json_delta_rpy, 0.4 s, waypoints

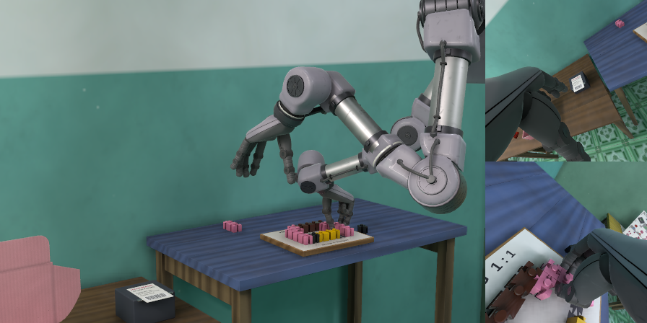R 444 -342 39, -4 -1 -100, -51 -86 3, 18, tips 14 30 124, 22 63 125, 5 63 126, -12 43 56, -28 40 51. L 393 287 310, 2 2 -100, -95 32 -1, 96, tips 15 12 123, 26 -105 124, 5 -106 125, -16 -106 122, -40 -102 103. Base. Camera -208 1693 611, 42 -89 -18, -90 -43 -1

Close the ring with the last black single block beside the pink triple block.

{"right": {"position": {"x": 0.0, "y": 0.1, "z": -4.5}, "grip": 0.03, "thumb": {"thumb_x": 6.0, "thumb_y": 34.0, "thumb_z": -15.0}, "index": {"index_x": -1.0, "index_y": -17.6, "index_z": -6.7}, "middle": {"middle_x": 0.0, "middle_y": -20.0, "middle_z": -10.0}, "ring": {"ring_x": 0.1, "ring_y": -0.3, "ring_z": -0.1}, "little": {"little_x": 0.4, "little_y": -0.7, "little_z": 0.7}}, "left": {"position": {"x": -0.1, "y": 0.1, "z": -0.1}}}
